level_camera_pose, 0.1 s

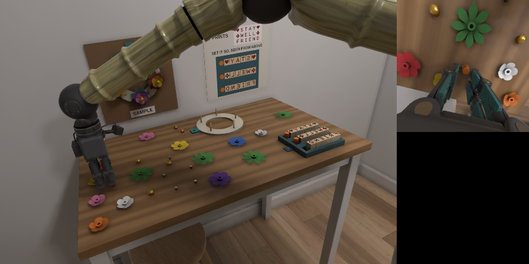R -304 419 565, 0 100 0, 39 0 -92, 27. Base. Camera 1235, -4 46 89, 100 9 0
R424605391500600500539500408027 B500500500

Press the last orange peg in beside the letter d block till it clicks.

R424605391500600500539500408000
